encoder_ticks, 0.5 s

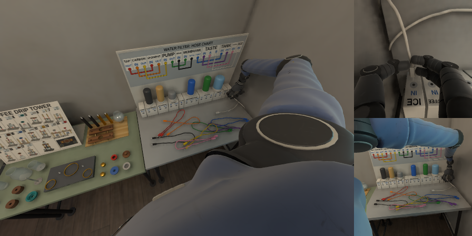R joints 62 74 -95 46 -57 15 1, 564 -1034 57, 7 -2 -100, 39 92 0, 5, tips 0 -17 159, 15 4 160, -15 16 162. Torso joints 875. Base. Head -34 52. Camera 118 -55 903, 51 -35 -79, -57 -82 0
2758,2886,967,2571,1405,2223,2055,5,0,-17,159,15,4,160,-15,16,162,875,0,0,2048,1656,2636

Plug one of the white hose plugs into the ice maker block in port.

2765,2855,959,2515,1391,2242,2034,0,0,-10,155,15,-1,157,-15,7,157,875,0,0,2048,1656,2636
